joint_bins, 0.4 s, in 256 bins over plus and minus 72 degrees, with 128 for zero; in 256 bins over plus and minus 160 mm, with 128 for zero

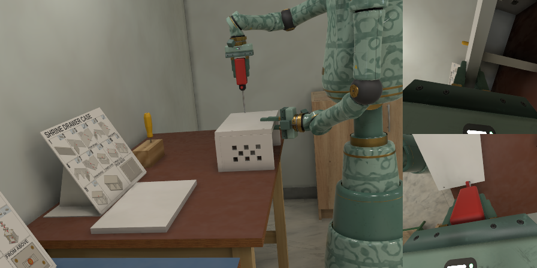R joints 67 49 -71 102 113 -115 1, 446 -260 1110, 0 -1 -100, 100 -6 1, 42. L joints 2 5 -62 72 -97 -53 46, 362 -51 939, 94 -34 0, 0 0 -100, 17. Torso joints 508. Base. Camera 298 1729 1297, 17 -96 -21, -98 -15 -11

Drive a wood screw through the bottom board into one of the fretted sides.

128 128 128 127 128 128 128 74 128 128 128 128 128 128 128 0 128 128 128 128
